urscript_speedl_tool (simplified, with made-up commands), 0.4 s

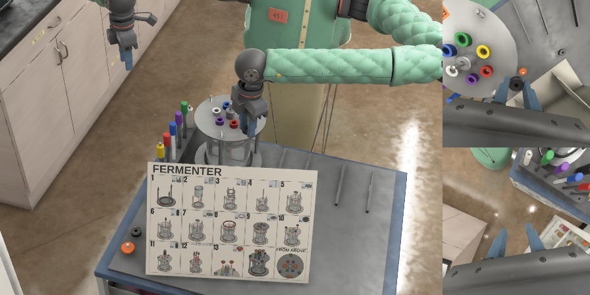R -256 1014 1453, 0 100 0, 41 0 -91, 39. L 97 1069 1224, 0 100 0, 53 0 -85, 27. Base. Camera 1304, 2 68 73, 100 -2 0

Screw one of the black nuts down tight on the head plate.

right: speedl(in_tool([-0.001, -0.001, 0.001, 0.00, 0.00, 0.00]), a=5)
right: rq_move(165)
left: speedl(in_tool([0.006, -0.219, -0.091, 0.00, -0.01, -0.80]), a=5)
left: rq_move(255)
set_base([0.000, 0.000, 0.000])
